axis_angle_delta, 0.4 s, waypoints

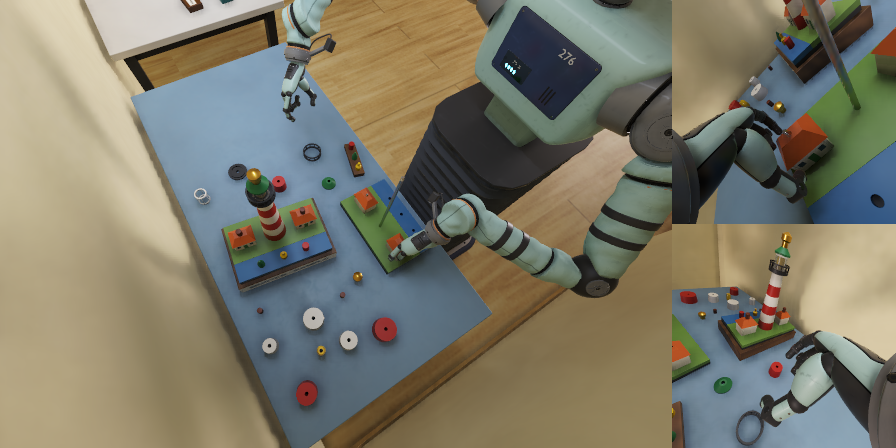R 459 -301 202, -13 42 -90, 96 30 0, 41, tips 12 3 98, 12 76 99, 5 36 62. L 399 124 53, 0 -5 -100, -100 0 0, 40, tips 13 -4 97, 13 -75 98, 5 -37 60. Base. Camera 712 222 819, -24 -31 -92, -85 52 5

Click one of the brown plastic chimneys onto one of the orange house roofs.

right position: 0.0 0.1 0.0; rotation: -0.79 0.45 -0.41 0.5; gripper: 4.1; thumb: 0.0 0.0 0.0; middle: 0.0 0.0 0.0
left position: 0.2 0.6 3.1; gripper: 4.0; thumb: 0.0 0.0 0.0; index: 0.0 0.1 -0.1; middle: 0.0 0.0 0.1
base: 0.0 0.0 0.0
